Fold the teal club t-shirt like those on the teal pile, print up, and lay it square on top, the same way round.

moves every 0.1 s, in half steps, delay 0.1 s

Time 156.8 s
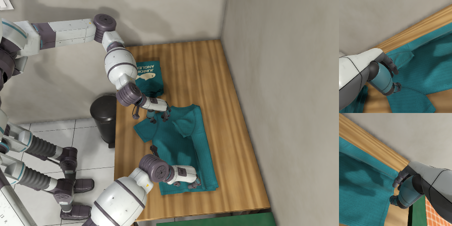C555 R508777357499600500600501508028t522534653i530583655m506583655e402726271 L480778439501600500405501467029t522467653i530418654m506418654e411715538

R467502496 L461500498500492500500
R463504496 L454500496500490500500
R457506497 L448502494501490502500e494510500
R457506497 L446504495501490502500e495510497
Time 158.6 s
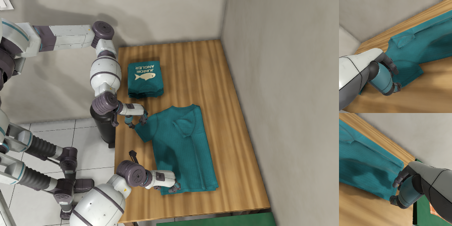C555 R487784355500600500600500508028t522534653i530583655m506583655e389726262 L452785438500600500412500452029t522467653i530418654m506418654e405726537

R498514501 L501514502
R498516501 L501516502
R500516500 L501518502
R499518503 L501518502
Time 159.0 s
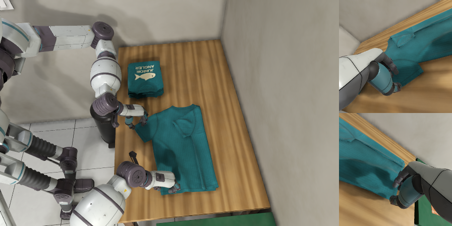C555 R487786355499600500600501508028t522534653i530583655m506583655e388727262 L452787438500600500413500452029t522467653i530418654m506418654e404727537

R499516503e501500502 L501516502
R498516501 L501516502
R500514500 L500514500
R498514501 L500514500
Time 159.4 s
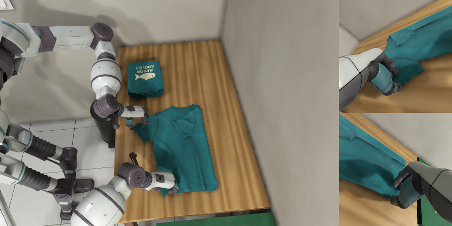C555 R487789355500600500600500508028t522534653i530583655m506583655e388727263 L452791438500600500413500452029t522467653i530418654m506418654e403728537

Le504498499
hold
hold
Li500500501
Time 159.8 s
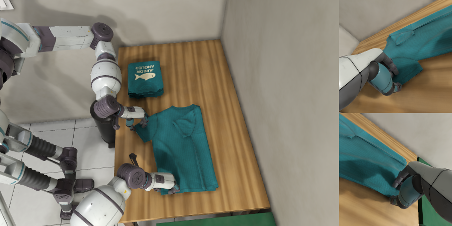C555 R487790355500600500600500508028t522534653i530583655m506582655e388728263 L452792438500600500413500452028t522467653i530418654m506418654e403728537

Ri500498500m500498500 Lt500498500m500501501
Rt500504500i500495500m500495500 Lt500495500i500503500m500504500
Li500505500m500505500
Ri500495500m500495500 Lt500496500i500505500m500505500
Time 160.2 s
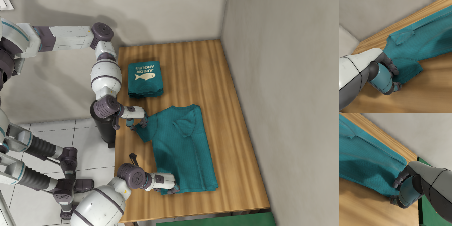C555 R487790356500600500600500508023t522536653i530580655m506579654e388728263 L452792438500600500413500452023t522464653i530419655m506421654e404728537

Rt500503500i500495500m500495500 Lt500496500i500505500m500505500
Rt499503500i500495500m500495500 Lt500496500i500505500m500505500
Rt499503500i500494500m500495500 Lt500496500i500506500m500505500
Rt500504500i500494500m500495500 Lt500496500i500506500m500505500
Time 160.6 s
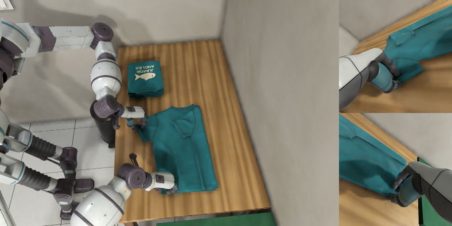C555 R487790356500600500600500508014t521539653i530574655m506573654e388728263 L452792438501600500413500451013t522459653i530425655m506427654e404728537

Rt500504500i500494500m500495500 Lt499496500i500506500m500505500
Rt500504500i500493499m500495500 L497508499t499496500i500506500m500505500
Rt500504500i500493499m500495500 Lt500495500i500506500m500505500
Rt500504500i500494500m500495500 Lt500495500i500507499m500505500
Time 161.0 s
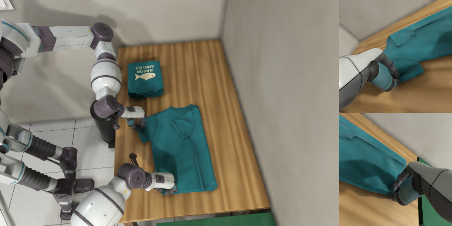C555 R487790356500600500600500508003t521544653i530567655m506567655e388728263 L452792438501600500413500451002t521455653i530432655m506433655e403728537

Rt500505500i500495500m500495500 Lt500495500i500501499m500505500
Rt500505500i500495499m500496500 Lt500493499m500505499
Rt500505500 Lt501491497i499507498m500503499
Rt500507499 Lt502477491i499518494m500507496
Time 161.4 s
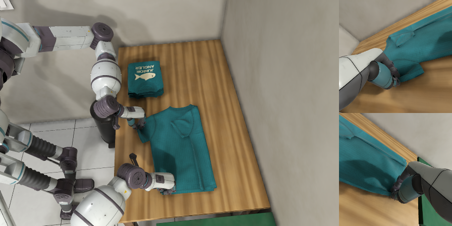C555 R487790356500600500600500508000t521546654i530562655m506562655e388728263 L452792438500600500413500452000t521452654i530433655m506436655e403728537

Rt500508499 Lt504464483i498526489m501511493
Rt501510497i500494498m500496499 Lt505460481i498528487m501512493
Rt503523491i499485494m501492496
Rt505536483i498476488m502488493 Li497526487
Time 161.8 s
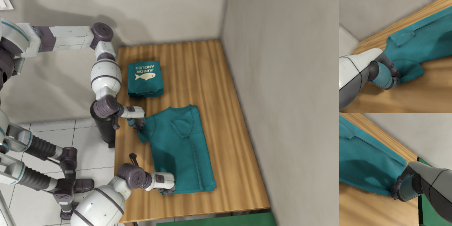C555 R486790356500600500600500508000t521550654i530562655m505560655e388728263 L452792438500600500413500452000t521452654i531436655m505438654e403728537

Rt506538481i497474487m501489493 Li497527487m502512494
hold
Rm497490494
hold
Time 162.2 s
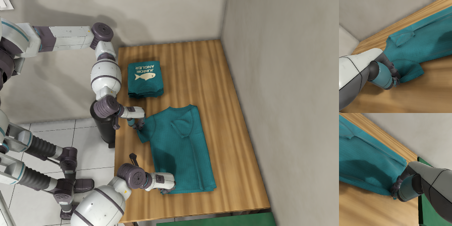C555 R486791355500600500600500508000t522551653i531562655m510558653e388728263 L452792438500600500413500452000t521452654i531437655m506438654e403728537

hold
hold
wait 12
R500500500 L500500500
R500496500 L501492502
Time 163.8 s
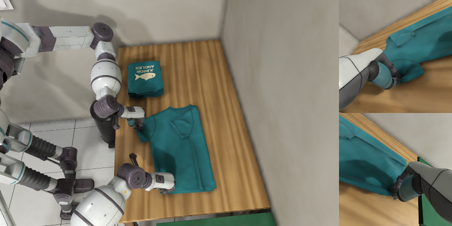C555 R486791356500600500600500508000t521552653i531562655m508558653e388728263 L452792438500600500413500452000t521452654i531437655m506438654e403728537

R498492501 L501482504500502500500
R496488499 L501474504500504500500
R496484499 L501470502500504500500
R496484499 L503470503500504500500e506480506
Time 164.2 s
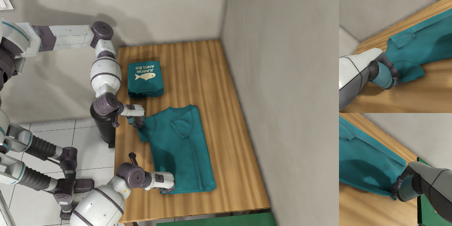C555 R486789356500600500600500508000t521552653i531562655m508558653e388727263 L452788439500600500412500453000t521452654i531437655m506438654e403726538

R496486499 L505474503500506500500e505478509
R496488499 L508476504500506500500
R496488499 L508480504500504500500
R496490501 L505486503500504500500
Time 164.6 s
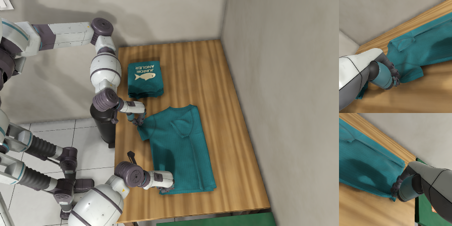C555 R485786355500600500600500508000t521552653i531562655m508558653e387726262 L453782439500600500410500456000t521452654i531437655m506438654e404723540

Rt500499500i499503500m497506501 L503494501
R500500500
Rt500501499i499501499
Rt502518493i499487494m500497498
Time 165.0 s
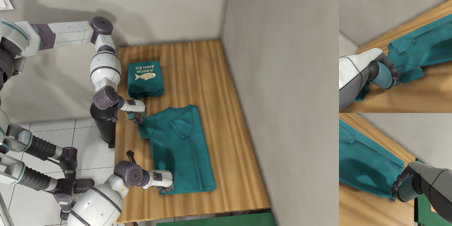C555 R485785355500600500600500508000t521551653i530565655m506563654e387725261 L454781440500600500409500458000t521452654i531437655m506438654e404721541

Rt503521492i499485494m501494497
Rt502513495i499491496m500496498
Rt502507497i500495498m500499499
R500500500499500498500t501501498i500500499m500503500
R501500502501500496500t501490500i501509501m500511501
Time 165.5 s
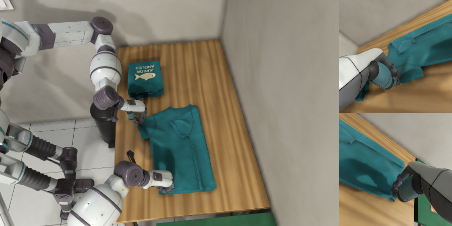C555 R485785355500600500600500508000t520553652i530564654m506563654e387725261 L454781440500600500409500458000t521452654i531437655m506438654e404721541

R501502502501500496500t500482501i500518502m500511501
R501502504501500496500t500483502i500515501m500514501
R501504504501500496500t500490501
R501506504501500496500
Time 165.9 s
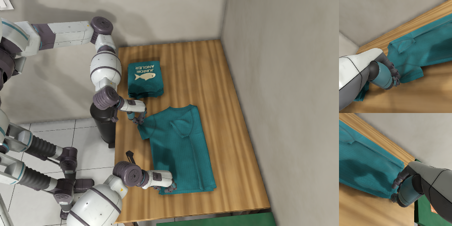C555 R485785356503600500600497508022t520536653i531580656m506577654e387726261 L454781439500600500409500458000t521452654i531437655m506438654e404721541

R501508502t501499500
R501508502t501500500i499499500
R501512502
R501516502
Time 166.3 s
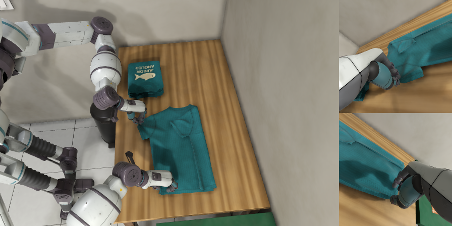C555 R485786356504600500600496508025t521535653i531581655m506581655e386727262 L454781440500600500409500458000t521452654i531437655m506438654e404721541

R501518502t501501501
R500516500
R500514500t500501500i500499499
R500512500
